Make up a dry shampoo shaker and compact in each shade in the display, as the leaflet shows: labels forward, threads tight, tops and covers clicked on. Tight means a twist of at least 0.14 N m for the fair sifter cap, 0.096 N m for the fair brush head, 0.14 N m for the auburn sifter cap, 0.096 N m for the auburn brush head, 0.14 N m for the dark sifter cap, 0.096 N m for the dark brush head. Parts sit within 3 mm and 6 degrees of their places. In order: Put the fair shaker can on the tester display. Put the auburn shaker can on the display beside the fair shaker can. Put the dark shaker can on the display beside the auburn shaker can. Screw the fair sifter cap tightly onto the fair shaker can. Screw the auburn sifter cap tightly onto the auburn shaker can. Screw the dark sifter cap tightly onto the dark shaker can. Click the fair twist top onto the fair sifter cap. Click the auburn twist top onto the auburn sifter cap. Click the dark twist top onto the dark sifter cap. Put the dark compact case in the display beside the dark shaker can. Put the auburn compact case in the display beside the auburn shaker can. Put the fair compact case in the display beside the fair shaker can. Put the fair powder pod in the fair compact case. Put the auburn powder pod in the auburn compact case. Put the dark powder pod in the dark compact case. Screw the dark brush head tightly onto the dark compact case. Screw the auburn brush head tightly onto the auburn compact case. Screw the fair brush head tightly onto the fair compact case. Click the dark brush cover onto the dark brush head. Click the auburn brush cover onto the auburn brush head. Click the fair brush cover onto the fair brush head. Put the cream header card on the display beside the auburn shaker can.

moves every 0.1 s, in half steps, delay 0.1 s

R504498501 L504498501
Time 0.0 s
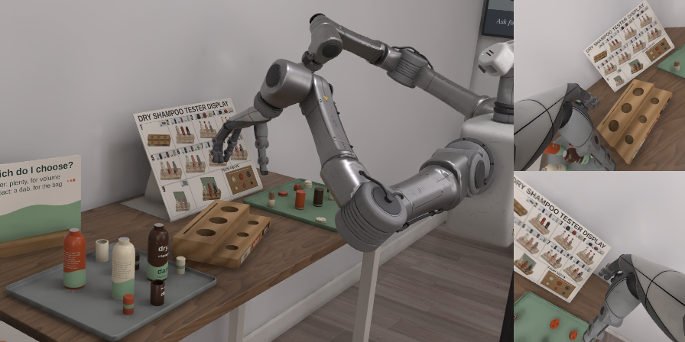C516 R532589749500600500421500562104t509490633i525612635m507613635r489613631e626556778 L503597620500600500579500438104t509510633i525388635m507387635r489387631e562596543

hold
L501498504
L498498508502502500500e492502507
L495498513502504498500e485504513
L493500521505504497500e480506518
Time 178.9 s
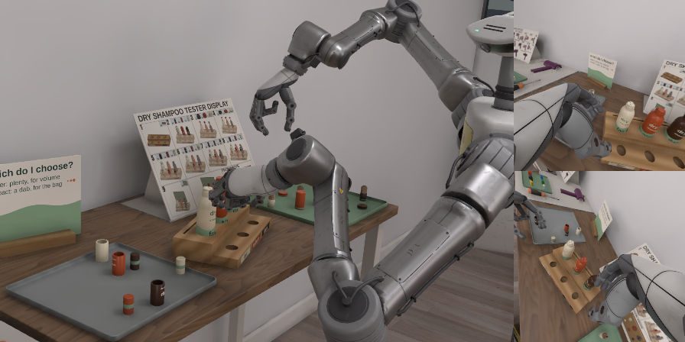C516 R523587669519598499403519485040t514523634i525579635m507579635r489543572e604518731 L501612597493576565600501509057t513486634i526413635m507413635r489457571e551625498

R541536509482430496500 L511476394459544501500
R537544510482432496500e508548530 L513478394458544505500
R536548514482432498500e499550524 L513476396457544509500
R535548516482432498500e493554523 L515476397454544512500
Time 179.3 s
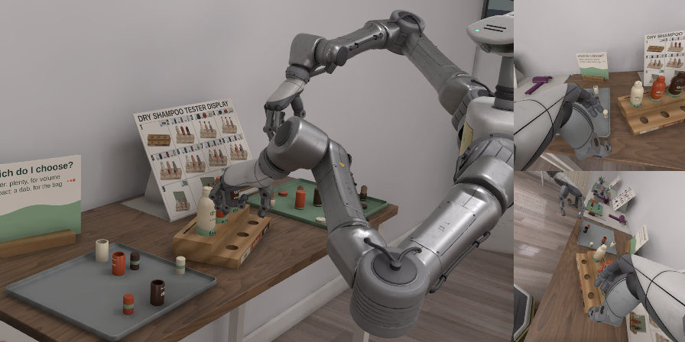C516 R531594671521598498423516438040t514523634i525579635m507579635r489543572e610527739 L504608574508592539597501477057t513486634i526413635m507413635r489457571e558600475

R535552516484430500500e485560519 L517478397455544517500
R535554518484430500500e480564516 L518480402457542519500
R537556518484430500500e477562511 L513486423468530515500
R536556520485432503500e474558507 L509490451479518510500
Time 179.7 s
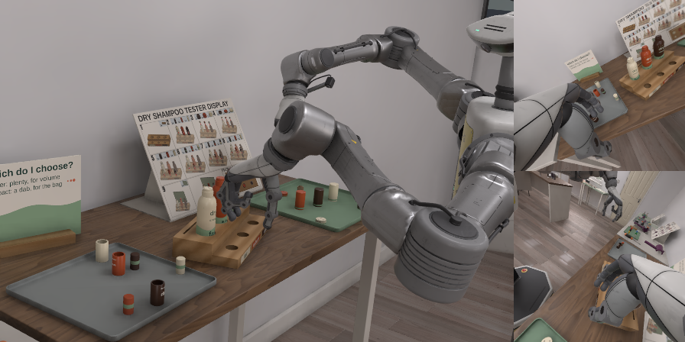C516 R538605675520598498463506407040t514523634i525579635m507579635r489543572e609538744 L508604553503600508586501448057t513486634i526413635m507413635r489457571e570579462

R536560522487430503500e474556505 L504496472489510506500
R538562523487430505500e473556502 L502496484493506503500
R540564523489430506500e475552501 L502498490498502502500
R541566526490430508500e478548499
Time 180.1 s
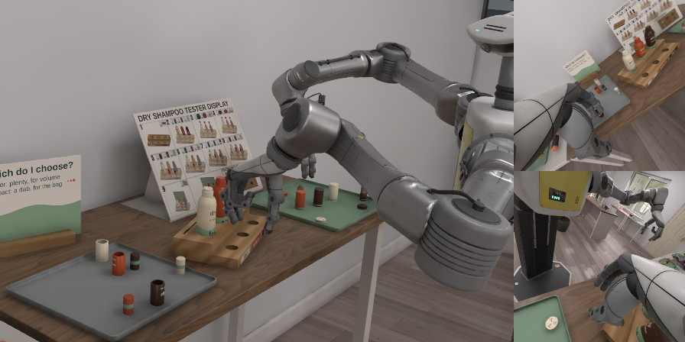C516 R545617680516599498512496401040t514523634i525579635m507579635r489543572e605550746 L508604547500600500582500442057t513486634i526413635m507413635r489457571e576573459

R544568524493430511500e478544497 L505498497
R544568524495430511500e484542498
R543570526497430512500e488542499
R541570526499434512500e492538500
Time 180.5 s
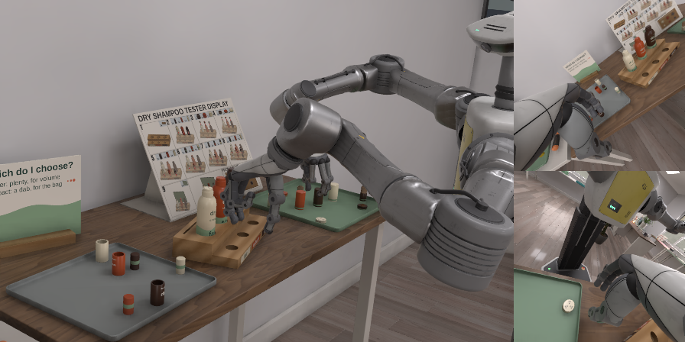C516 R553631685507600499559495420040t514523634i525579635m507579635r489543572e603558746 L508603547500600500582500442057t513486634i526413635m507413635r489457571e577573459

R533558518500450510500e490528498
R524540511501468506500
R515524505502482502500
R507514504502490500500
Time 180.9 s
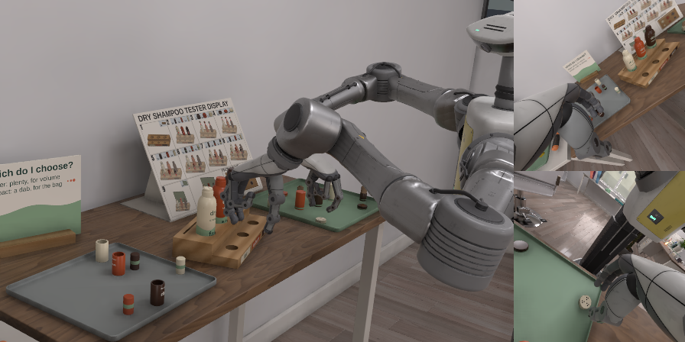C516 R558642689500600500582499442040t514523634i525579635m507579635r489543572e602564746 L508603547500600500582500442057t513486634i526413635m507413635r489457571e577573459

R506508501
R504504501500498500500
hold
hold
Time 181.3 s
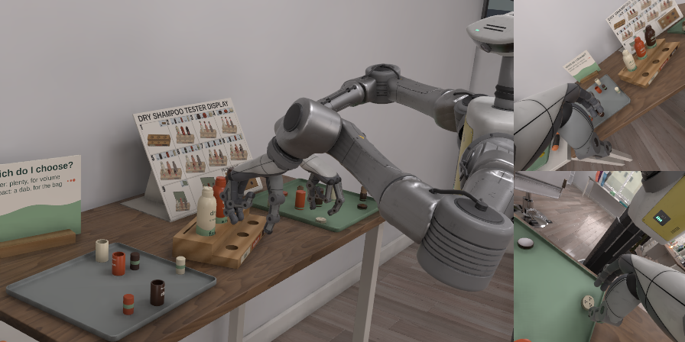C516 R559644689500600500584500445040t514523634i525579635m507579635r489543572e602565746 L508603547500600500582500442057t513486634i526413635m507413635r489457571e577573459

hold
hold
hold
R502500502 L504498501
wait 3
R503514505
R503528507500500502500
R501534504
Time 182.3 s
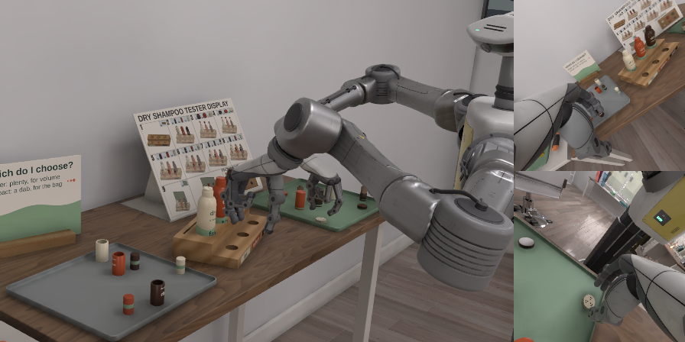C516 R559645689501600500584500445040t514523634i525579635m507579635r489543572e602566746 L508603547500600500582500442057t513486634i526413635m507413635r489457571e576573459

R502530502
R502518502
hold
hold
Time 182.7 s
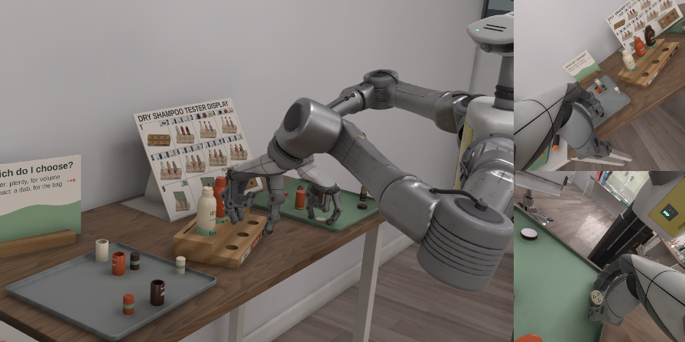C516 R558651690500600500584500445040t514523634i525579635m507579635r489543572e601569746 L508603547500600500582500442057t513486634i526413635m507413635r489457571e576573459

hold
R502500498500498500500t501503500i500497500m500497500
R500502498t501507500i500493500m500493500
Rt502510500i500490500m500490500
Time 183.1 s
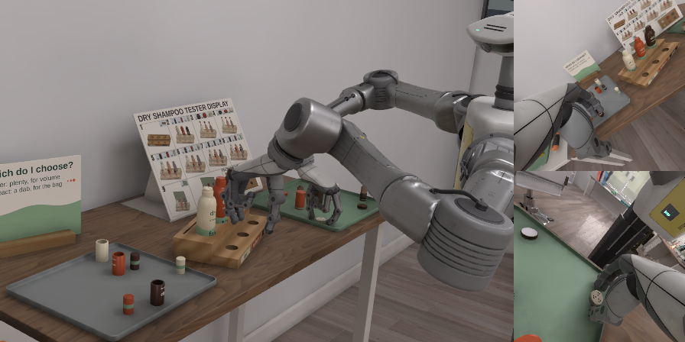C516 R559651690500600500584500446037t514524634i525577635m507577635r489543572e601570746 L508603547500600500582500442057t513486634i526413635m507413635r489457571e577573459

Rt502510500i500490500m500490500
Rt500506499i500497499m500498499r500500499
Rt501512497i499496499m499497498r500500497
Rt501517495i499495498m499495497
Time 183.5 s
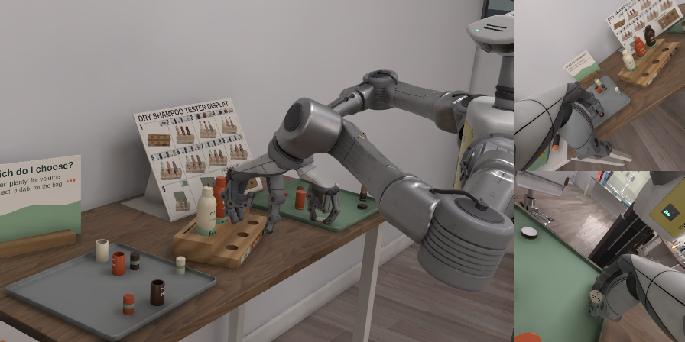C516 R558651690500600500584500446024t515530635i526570635m507571635r489543571e601570746 L508603547500600500582500442057t513486634i526413635m507413635r489457571e576573459

R502500500500502500500t501515495i499493498m500493497r500500497
Rt501516495i499490497m500491497r500500497
R502496500t501515495r500500497 L504498501
R502476500t501515496r500500497
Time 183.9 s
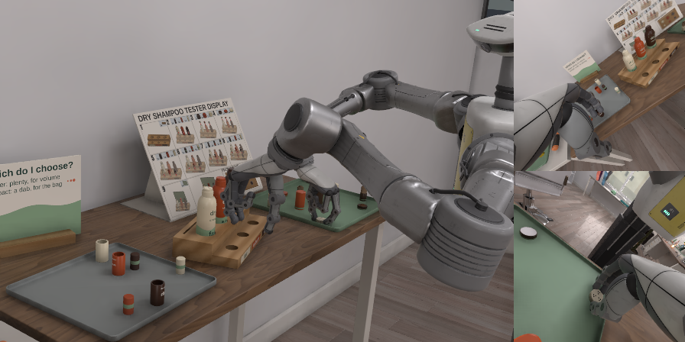C516 R558652690500600500584500445022t516532634i526570635m507571635r489544567e601570746 L508603547500600500582500442057t513486634i526413635m507413635r489457571e576573459

R500452498t501515496i498491498r500501497e498470498
R487430485500512500500t501516496i498492498r500501497
R468418470500528500500t501516496r500501497
R446424455500540500500t501516495r500501497
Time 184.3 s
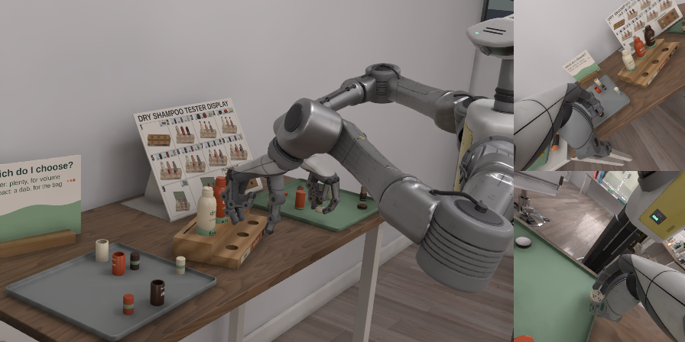C516 R556641688500600500580500441022t515532634i525570635m507570635r489545563e601565746 L508603547500600500582500442057t513486634i526413635m507413635r489457571e576574459

R433444444500544500500t501516495
R424456436500546500500t501516495r500501499e451484471
R421462433498548502500t501516495r500501499e450484468
R421464431498548502500t501516495
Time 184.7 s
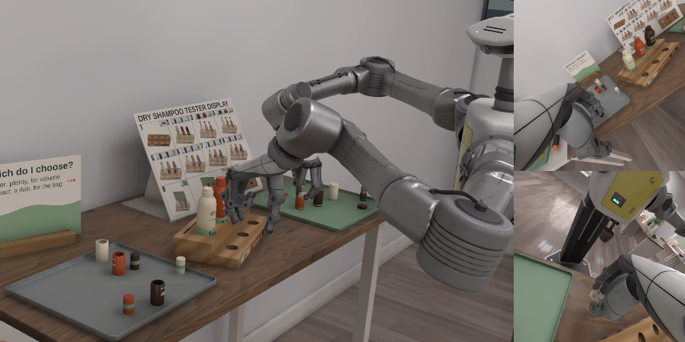C516 R542629676500600501558501419022t515532634i525570635m507570635r489546561e595560742 L508603547500600500582500442057t513486634i526413635m507413635r489457571e576573459

R421466431500548502500t500516496
R421464433500550502500t500516496
R421464433497550503500t500516496e459484464
R421464433497548503500t500516495e460476460
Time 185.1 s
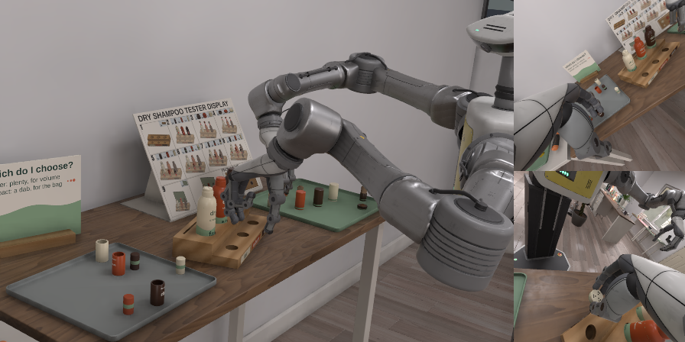C516 R525622662501600501526501404022t515531634i525570635m507570635r489546560e585557735 L508604547500600500582500442057t513486634i526413635m507413635r489457571e576573459

R423464434499548504500t500516495e457476456
R421464433500548502500t500516495e459472452
R421464433500548502500t500516495e457468445
R421464433499548504500t500516495e460464442
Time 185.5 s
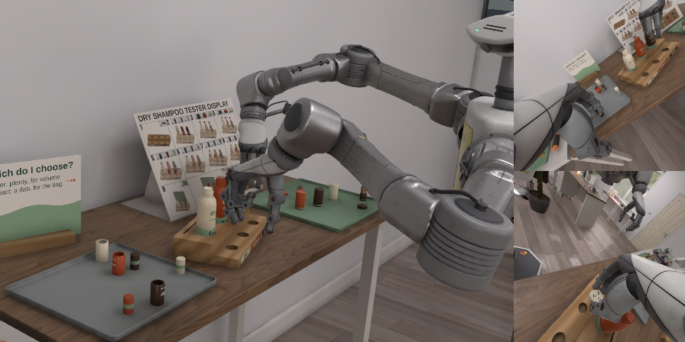C516 R508615647501600501493501400022t515532634i525570635m507570635r489546560e577551726 L508604547500600500582500442057t513486634i526413635m507413635r489457571e576573459

R421464433499548504500t500516495e459464436
R423464434499548504500t500516496e462460430
R426466436499546504500t500516496e463462426
R443474453499534504500t500516496m500493498e473470439
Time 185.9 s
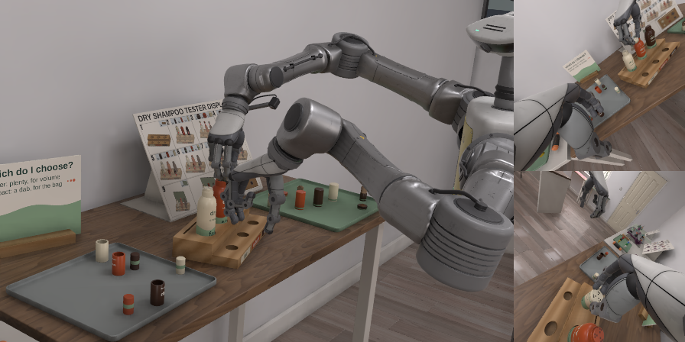C516 R492608633501600500459501409022t515532634i525570635m507570635r489546560e568543712 L508604547500600500582500442057t513486634i526413635m507413635r489457571e576573459

R465484472501522504500t500516495e482484459
R483490486501512504500t499516495e489494477 L503498503
R491494494500506502500t499516495m500492497e491498484
R495496497500504502500t499516495e494500489
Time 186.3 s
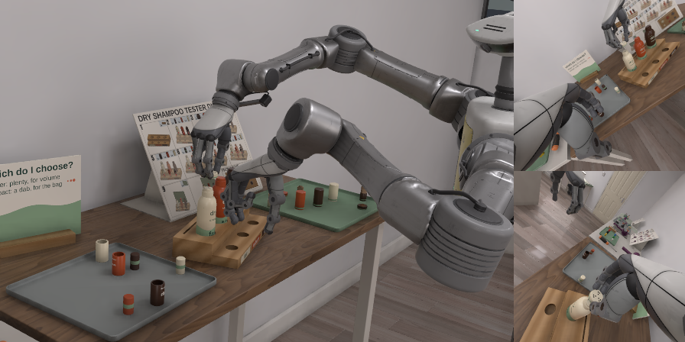C516 R484605627500600501447501415022t515532634i525570635m507570635r489546560e564538703 L508604547500600500582500442057t513486634i526413635m507413635r489457571e576573459

Rt499516495
R500498498t499516495
Rt499516495
Rt499516495
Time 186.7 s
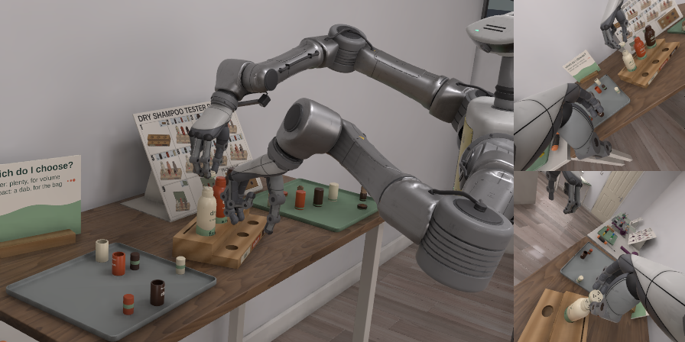C516 R483604627500600501446500416022t515532634i525570635m507570635r489546560e564537702 L508604547500600500582500442057t513486634i526413635m507413635r489457571e576573459

Rt499516495
Rt499516495
Rt499516495
Rt499516495
Rt499516495
Rt499516495
R504496501t499516495
Rt498516495
Rt498516495
Rt498516495
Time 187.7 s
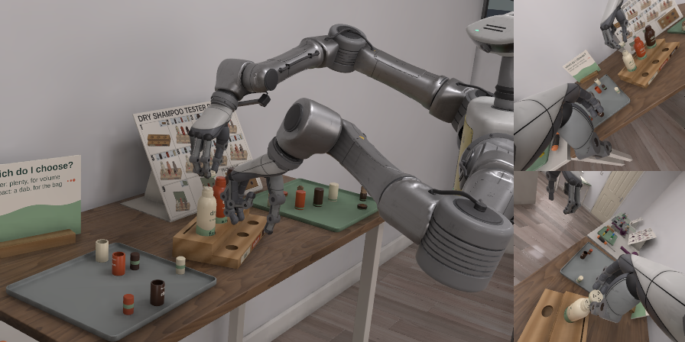C516 R483604627500600501446500416022t515532634i525570635m507570635r489546560e564537702 L508604547500600500582500442057t513486634i526413635m507413635r489457571e576573459

R503498503t498516495
R503506503t499522493i499489497m500489496
R503516505498500502500t499524492i498488496
R505524507t499525492i498487496m499488496
R505528507498500502500t499525491m499488495
R503526505t499525491
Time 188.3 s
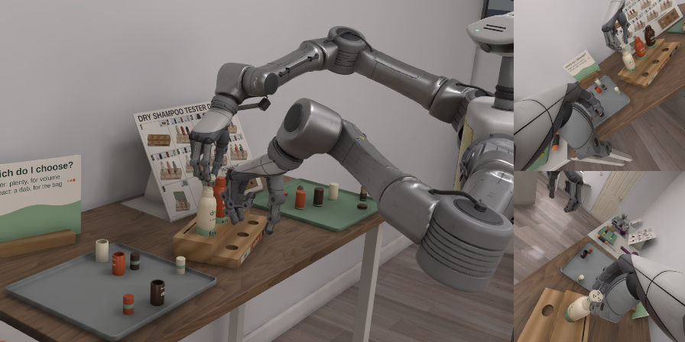C516 R484607627499600500446499416021t516532634i526569635m507570635r489546560e564539703 L508604547500600500582500442057t513486634i526413635m507413635r489457571e576573459

R503520503t499524491
R504514501t499524491
R504510501t499524492
R504510501t499524492
